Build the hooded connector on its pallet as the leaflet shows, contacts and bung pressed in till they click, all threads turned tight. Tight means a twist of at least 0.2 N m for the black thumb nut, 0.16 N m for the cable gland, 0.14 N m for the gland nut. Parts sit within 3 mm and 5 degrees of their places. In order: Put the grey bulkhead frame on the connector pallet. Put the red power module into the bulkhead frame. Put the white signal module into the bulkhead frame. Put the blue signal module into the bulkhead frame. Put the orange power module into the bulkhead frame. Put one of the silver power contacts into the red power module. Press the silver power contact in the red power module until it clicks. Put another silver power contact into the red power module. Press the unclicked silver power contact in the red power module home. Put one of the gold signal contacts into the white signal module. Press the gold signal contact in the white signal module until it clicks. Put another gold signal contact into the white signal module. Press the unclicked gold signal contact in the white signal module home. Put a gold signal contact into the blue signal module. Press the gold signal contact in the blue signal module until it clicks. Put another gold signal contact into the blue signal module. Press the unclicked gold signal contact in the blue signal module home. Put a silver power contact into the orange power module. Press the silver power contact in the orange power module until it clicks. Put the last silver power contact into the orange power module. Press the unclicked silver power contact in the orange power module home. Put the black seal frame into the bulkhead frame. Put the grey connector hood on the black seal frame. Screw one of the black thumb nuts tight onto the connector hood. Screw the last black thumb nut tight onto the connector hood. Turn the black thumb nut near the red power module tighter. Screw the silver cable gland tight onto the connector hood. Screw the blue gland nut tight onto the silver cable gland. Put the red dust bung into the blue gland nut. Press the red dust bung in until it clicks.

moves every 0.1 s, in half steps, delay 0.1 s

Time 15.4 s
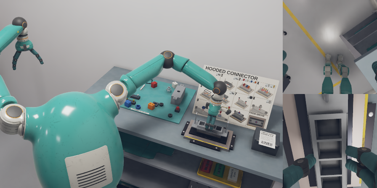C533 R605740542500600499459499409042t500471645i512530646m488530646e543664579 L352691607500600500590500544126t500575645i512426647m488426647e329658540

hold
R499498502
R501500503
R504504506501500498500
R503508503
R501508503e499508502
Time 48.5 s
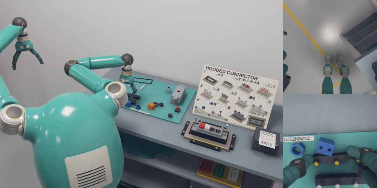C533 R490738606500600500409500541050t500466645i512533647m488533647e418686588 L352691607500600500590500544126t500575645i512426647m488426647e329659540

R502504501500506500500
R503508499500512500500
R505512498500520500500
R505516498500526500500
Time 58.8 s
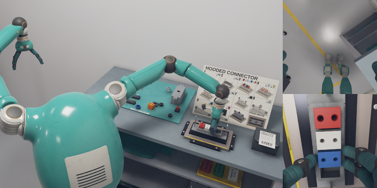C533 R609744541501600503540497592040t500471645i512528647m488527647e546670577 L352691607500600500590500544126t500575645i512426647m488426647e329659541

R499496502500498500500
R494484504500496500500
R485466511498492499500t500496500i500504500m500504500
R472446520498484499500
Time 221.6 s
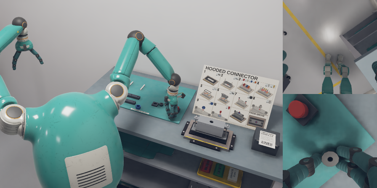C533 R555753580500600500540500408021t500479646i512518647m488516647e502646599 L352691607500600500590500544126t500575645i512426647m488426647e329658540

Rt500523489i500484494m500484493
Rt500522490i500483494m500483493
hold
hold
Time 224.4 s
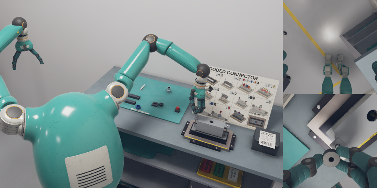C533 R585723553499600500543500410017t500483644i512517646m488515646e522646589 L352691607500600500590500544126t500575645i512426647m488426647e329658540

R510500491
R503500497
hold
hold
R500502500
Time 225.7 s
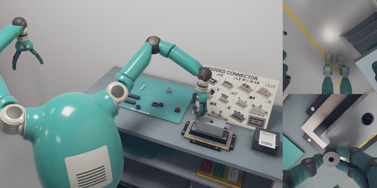C533 R587727551500600500543500410017t500483644i512517646m488515646e525649587 L352691607500600500590500544126t500575645i512426647m488426647e329658540

R500510500
R500512500
R500510500
R502506501
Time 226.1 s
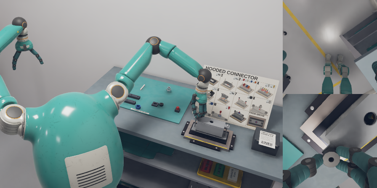C533 R586729551499600500543501410017t500483644i512517646m488515646e526649587 L352691607500600500590500544126t500575645i512426647m488426647e329658540

R502506501
hold
R502500501
hold
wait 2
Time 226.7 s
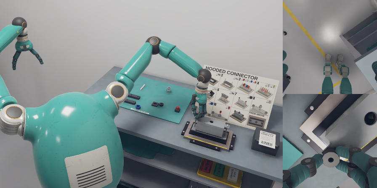C533 R586729551500600500543500409017t500483644i512517646m488515646e526649587 L352691607500600500590500544126t500575645i512426647m488426647e329658540

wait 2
R502502501500542500500
R504502502498588499500t500523489i500481492m500481492
R504502502498606499500
R504502502500608500500
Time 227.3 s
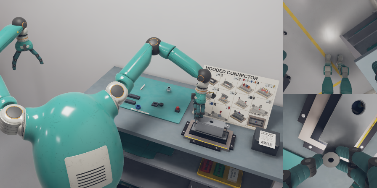C533 R586729552500600500493500400016t500483644i512517646m488515646e526651589 L352691607500600500590500544126t500575645i512426647m488426647e329658540

R504502502500608500500
R504502502500608500500
R504502500498608499500
R504502500498606499500
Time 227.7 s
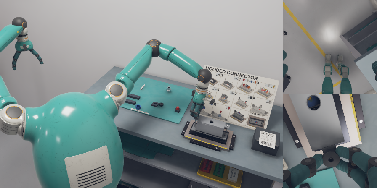C533 R587729552500600500431500428016t500483644i512517646m488515646e526654591 L352691607500600500590500544126t500575645i512426647m488426647e329658540

R504502500500606500500
R504502500500608500500
R504502500500608500500
R503502497498608499500
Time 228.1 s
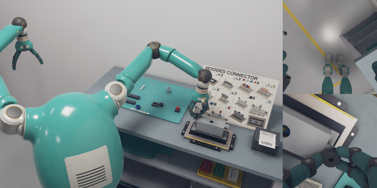C533 R587729552500600500400500498016t500483644i512517646m488515646e527658592 L352691607500600500590500544126t500575645i512426647m488426647e329658540

R503502497498608499500
R503502497498608499500
R503502497500608500500
R502502496500608500500
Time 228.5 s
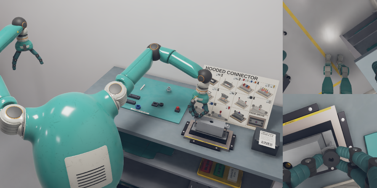C533 R587730551500600500437500577016t500483644i512517646m488515646e528662594 L352691607500600500590500544126t500575645i512426647m488426647e329658540

R501502498498606499500
R501502498498608499500
R501500498500608500500
R501500498500608500500
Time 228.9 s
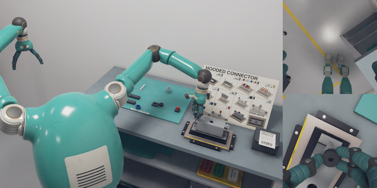C533 R587730551500600500500500600016t500483644i512517646m488515646e528664595 L352691607500600500590500544126t500575645i512426647m488426647e329658540

R501502498497608501500
R500500500497606501500
R500500500500606500500
R500500500500608500500
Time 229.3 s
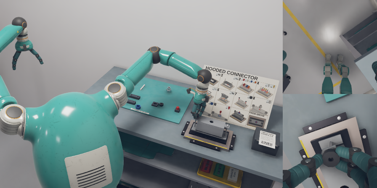C533 R587730551500600500572500570016t500483644i512517646m488515646e528666596 L352691607500600500590500544126t500575645i512426647m488426647e329658540

R500500500498608499500
R500500500498608499500
R500500500498608499500
R502500501499600502500t500518492i500485494m500486494
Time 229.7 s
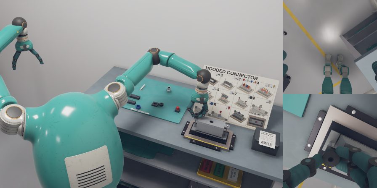C533 R586730551500600500599500487016t500483644i512517646m488515646e528669597 L352691607500600500590500544126t500575645i512426647m488426647e329658540

R502500501499566502500t500506498i500495498m500495498
R502500501500528500500t500499500i500501500m500501500
Rt500499500i500503500m500502500
Rt500498499i500504500m500503500
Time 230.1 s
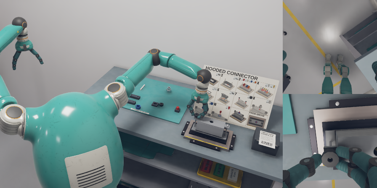C533 R586730551500600500591500458021t500480645i512518646m488516646e528670597 L352691607500600500590500544126t500575645i512426647m488426647e329658540

Rt500497500i500504500m500504500
Rt500494500i500505500m500508500
Ri500504501
R498500499500492500500t500497501i500503501
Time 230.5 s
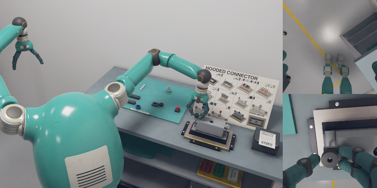C533 R586730551500600500591500459030t500475645i512522646m488522646e528670597 L352691607500600500590500544126t500575645i512426647m488426647e329658540

R498500499500454500500m500502501
R499500497500414500500i500501500
R501500498500394500500i500501500
R502500496500390500500
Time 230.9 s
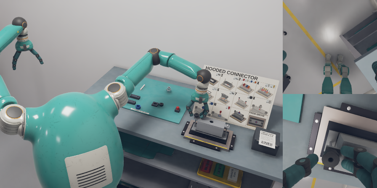C533 R586730551500600500600500500034t500474646i512524647m488525647e528669597 L352691607500600500590500544126t500575645i512426647m488426647e329658540

R501500498502390501500
R501498498502390501500
R503498499500388500500
R502500501500390500500
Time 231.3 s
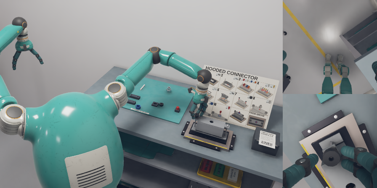C533 R586729551500600500568500573034t500474646i512525647m488525647e528667596 L352691607500600500590500544126t500575645i512426647m488426647e329658540

R502500501502390501500
R502500501502390501500
R503500499501390498500
R502498501501390498500
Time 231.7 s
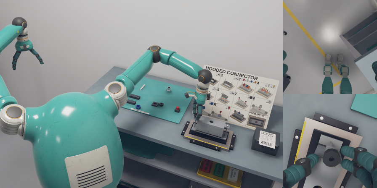C533 R587730551500600500493500600034t500474646i512525647m488525647e528664595 L352691607500600500590500544126t500575645i512426647m488426647e329658540

R501498503500390500500
R501500503500390500500
R502500501500390500500
R502500501502390501500
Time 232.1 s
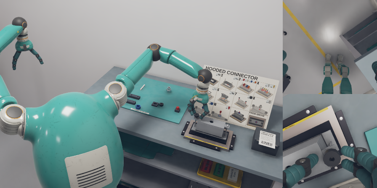C533 R587729551500600500423500563034t500474646i512525647m488525647e528662594 L352691607500600500590500544126t500575645i512426647m488426647e329658540

R499500502502388501500
R499500502500390500500
R498498504500390500500
R498498504502390501500
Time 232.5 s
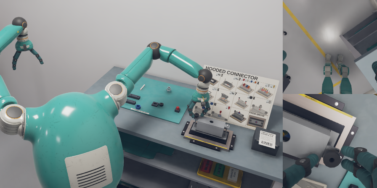C533 R587729551500600500403500477034t500474646i512525647m488525647e527658592 L352691607500600500590500544126t500575645i512426647m488426647e329658540

R499500502502388501500
R499500502501388498500
R497500501501390498500
R498498499500390500500t500505500i500496500m500495500
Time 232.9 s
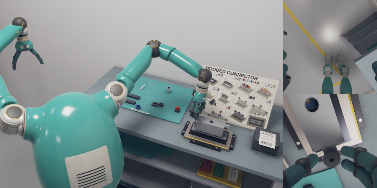C533 R587729552500600500450500413034t500474646i512525647m488525647e526654591 L352691607500600500590500544126t500575645i512426647m488426647e329658540

R498500499502388501500t500506500i500495500m500494500
R498500499502388501500t500506500i500495500m500494500
R496500500500390500500t500506500i500495500m500494500
R498498499500396500500t500506500i500495500m500494500
